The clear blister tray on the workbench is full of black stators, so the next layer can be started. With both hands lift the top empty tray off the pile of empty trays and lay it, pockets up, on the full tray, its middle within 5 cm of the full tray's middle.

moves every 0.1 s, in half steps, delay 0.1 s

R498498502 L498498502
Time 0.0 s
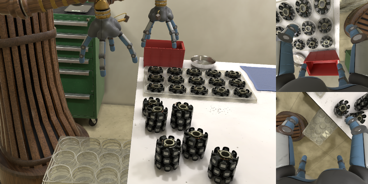C528 R476620547510599508492509401195t500390679i609500679m500609679r391500679e366566536 L537629644507600493417502444196t500610679i610500679m500390679r390500679e434568613

Le499510514
R498498500 Le493528536
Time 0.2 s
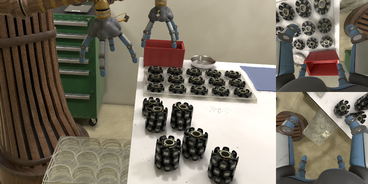C528 R476620547510599508492509401195t500390679i609500679m500609679r391500679e366566536 L537629643507600493417502444196t500610679i610500679m500390679r390500679e434568613

Le492538549
Le493540556
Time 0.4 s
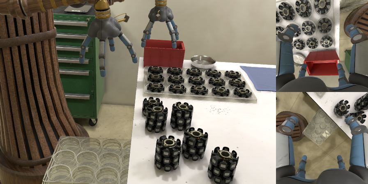C528 R476620547510599508492509401195t500390679i609500679m500609679r391500679e366566536 L537629644507600494417502444196t500610679i610500679m500390679r390500679e433571617

Le495536556
L498500500e497532556
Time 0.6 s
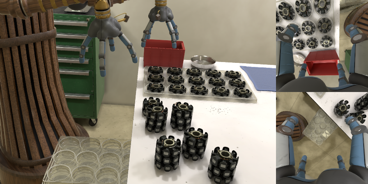C528 R476619547510599508492509401195t500390679i609500679m500609679r391500679e366566536 L537629644507600494417502444196t500610679i610500679m500390679r390500679e432575623

Le499530556
Le501528556
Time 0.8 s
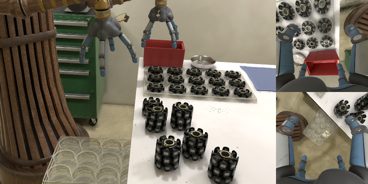C528 R476619547510599508492509401195t500390679i609500679m500609679r391500679e366566536 L537629644507600494417502444196t500610679i610500679m500390679r390500679e431579629

L498498502e503526556
Le505524557
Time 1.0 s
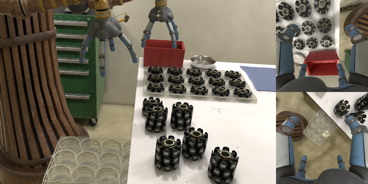C528 R476619547510599508492509401195t500390679i609500679m500609679r391500679e366566536 L537629643507600494417502444196t500610679i610500679m500390679r390500679e431583636

Le505520555
Le508518551
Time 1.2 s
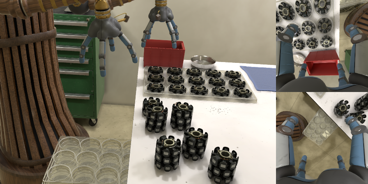C528 R476619547510599508492509401195t500390679i609500679m500609679r391500679e366566536 L537629644507600494417502444196t500610679i610500679m500390679r390500679e431585643

Le508516549
Le508512547
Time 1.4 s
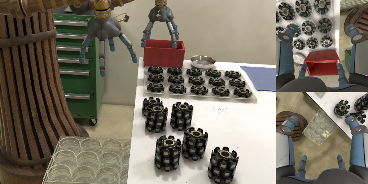C528 R476620547510599508492509401195t500390679i609500679m500609679r391500679e366566536 L537629644507600494417502444196t500610679i610500679m500390679r390500679e431588649

Le508510541
hold
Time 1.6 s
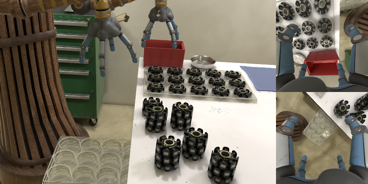C528 R476619547510599508492509401195t500390679i609500679m500609679r391500679e366566536 L537629644507600494417502444196t500610679i610500679m500390679r390500679e432589655

hold
hold
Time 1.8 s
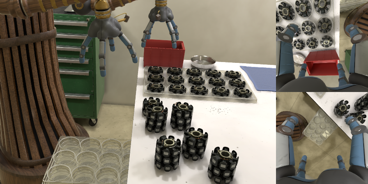C528 R476619547510599508492509401195t500390679i609500679m500609679r391500679e366566536 L537629644507600494417502444196t500610679i610500679m500390679r390500679e433590658

hold
R489516507495500493500t500505500i495500500m500495500r505500500 L485502487498504498500t500495500i495500500m500505500r505500500
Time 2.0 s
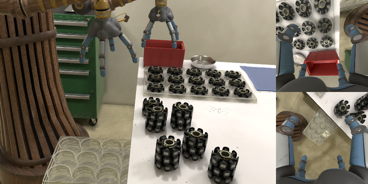C528 R476619547510599508492509401195t500390679i609500679m500609679r391500679e366566536 L537629644507600494417502444196t500610679i610500679m500390679r390500679e433590658

R481532512491498489500t500510500i490500500m500490500r510500500 L474508474495510493500t500489500i489500500m500511500r511500500
R475536514489498487500t500511500i489500500m500489500r511500500 L471510469495512491500t500489500i488500500m500512500r512500500e484514587
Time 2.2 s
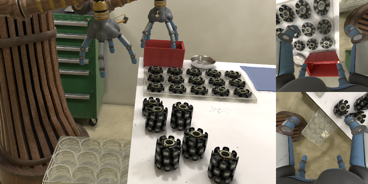C528 R475622548513599506492507401193t500394679i606500679m500606679r394500679e364567537 L535630641508599492416502446193t500606679i606500679m500394679r394500679e432591660

R477536512489498487500t500509500i489500500m500489500r511500500 L473510469495512493500t500491500i489500500m500511500r511500500
R479538512491498487500t500506500i489500500m500489500r511500500 L473512467493512493500t500494500i489500500m500511500r511500500e510504609
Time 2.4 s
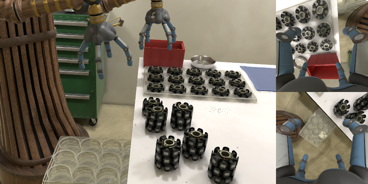C528 R473626549517598502493503400177t500402679i598500679m500598679r402500679e359572540 L533631637511599491414505449177t500598679i598500679m500402679r402500679e430592671

R477540512491498487500t500505500i489500500m500489500r511500500 L471514463493512493500t500495500i489500500m500511500r511500500
R471548511491496487500t500506500i489500500m500489500r511500500e442532537 L464520457491514491500t500494500i489500500m500511500r511500500
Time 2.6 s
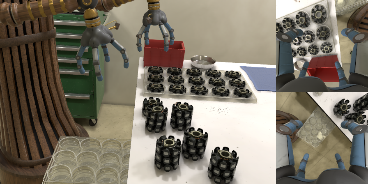C528 R471631550522597499494500400166t500406679i591500679m500591679r409500679e353575544 L530633634513598488412506453166t500594679i591500679m500409679r409500679e431593684

R467554509491494485500t500507500i489500500m500489500r511500500e435528534 L459524446489516489500t500493500i489500500m500511500r511500500
R463556507493494483500t500508500i489500500m500489500r511500500e430514514 L453528442489518489500t500492500i489500500m500511500r511500500
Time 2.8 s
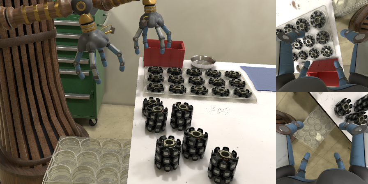C528 R468637551528596496496497400155t500410679i584500679m500584679r416500679e347579549 L526635628516598485410508458155t500590679i584500679m500416679r416500679e432592695

R459558506495494484500t500508500i489500500m500489500r511500500e429498488 L450530435489518487500t500492500i489500500m500511500r511500500
R456560502499494486500t500509500i489500500m500489500r511500500e429494488 L448536429489518487500t500491500i488500500m500512500r512500500
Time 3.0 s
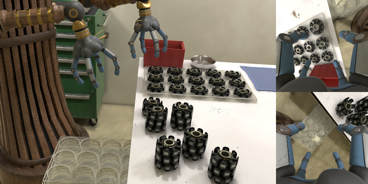C528 R464643552534594494498495400143t500415679i578500679m500578679r422500679e338581551 L521639621519596480407511464143t500585679i577500679m500423679r423500679e433591703

R454560498503494486500t500509500i489500500m500489500r511500500e432496498 L448540425489518485500t500491500i488500500m500512500r512500500
R456558494507494489500t500509500i488500500m500488500r512500500 L448542425487516485500t500491500i488500500m500512500r512500500
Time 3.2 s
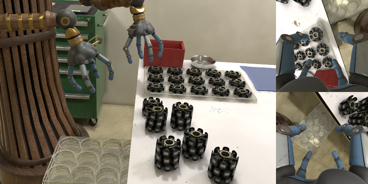C528 R460650552539592495500495400131t500421679i571500679m500571679r429500679e330581550 L516643613523594476406515469130t500579679i570500679m500430679r430500679e433590708

R457554492511492489500t500509500i488500500m500489500r511500500 L448544425487516485500t500491500i489500500m500511500r511500500
R455550488513492491500t500510500i495500500m500495500r505500500 L451546423489514485500t500490500i495500500m500505500r505500500
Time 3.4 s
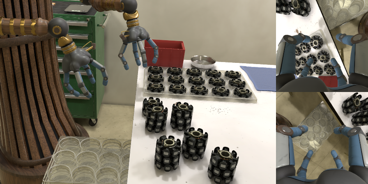C528 R455656552544590499502497400118t500426679i564500679m500564679r436500679e323580550 L511648604527592471405519474117t500573679i563500679m500437679r437500679e433589711

R455548484515494493500t500511500i496500500m500496500r504500500 L453548423489514483500t500488500i496500500m500504500r504500500e503502492
R457548482519494494500t500507500m500499500r501500500 L453548423489512483500t500493500i499500500m500501500r501500500e503504488
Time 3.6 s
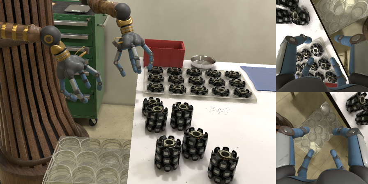C528 R451662550547588504505502400108t500433679i560500679m500560679r440500679e317579548 L506653596530589466405524478107t500567679i559500679m500440679r441500679e432589710

R458544480521494494500t500505499i488500498m500488498r512500498 L452550425489512483500t500495499i489500498m500511498r511500498
R458540476523494494500t500502500i499500500m500498500r502500500 L452550425491510483500t500498500i499500500m500501500r501500500
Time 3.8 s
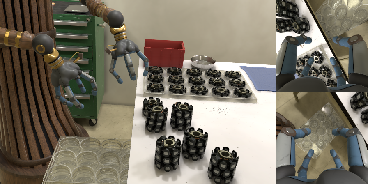C528 R446667548549586512507509401102t500438679i558500679m500559679r441500679e313577546 L501659587534586462406529482101t500562679i558500679m500442679r442500679e433590709

R458538476524494496500t500503499i498500499m500497499r503500499 L452550425491508483500t500496499i497500499m500503499r503500499
R458536474526496496500t500503500i505500500m500504500r496500500 L454552426491508483500t500497500i504500500m500496500r496500500
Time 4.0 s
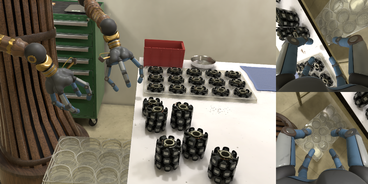C528 R442672546550584520510518402096t500439679i554500679m500554679r446500679e310574542 L496664579538582458408535484095t500560679i554500679m500446678r446500679e432591705

R458534470528496498500i503500500m500503500r497500500 L456554426491508483500i503500500m500497500r497500500
R461530468530496499500 L458550428491508485500
